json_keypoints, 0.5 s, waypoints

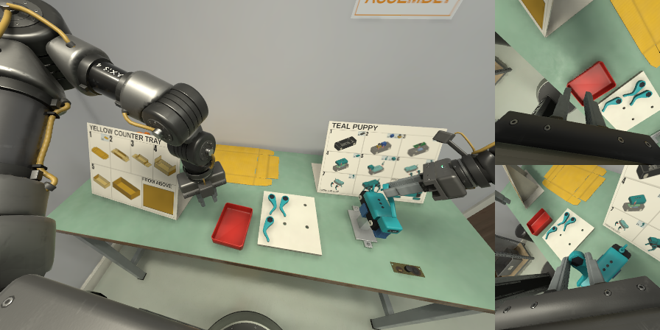R 502 -284 246, 17 61 -77, 85 -48 -20, 29. L 401 200 182, 6 2 -100, 63 -78 2, 25. Base. Camera 130 18 606, 71 17 -68, 23 -97 0
{"right": {"points": [481.9, -357.7, 338.7, 481.1, -272.6, 250.6, 522.7, -296.2, 240.9]}, "left": {"points": [394.0, 197.7, 301.9, 415.5, 182.4, 182.6, 386.9, 217.7, 181.6]}, "base": [0.0, 0.0, 0.000]}

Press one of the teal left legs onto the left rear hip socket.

{"right": {"points": [539.5, -478.9, 309.4, 537.2, -376.7, 243.7, 574.7, -385.9, 239.5]}, "left": {"points": [394.7, 197.1, 301.4, 416.0, 182.2, 182.1, 387.4, 217.5, 181.2]}}
